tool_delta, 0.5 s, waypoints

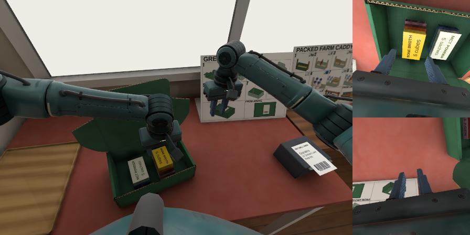R 148 398 439, 0 100 -1, -97 -1 -24, 26. L -48 453 316, -5 98 19, -95 1 -30, 66. Base. Head -8 44. Camera 568, 0 70 72, 100 0 0

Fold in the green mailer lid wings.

R500500499 L499496497525491563478 B500500500
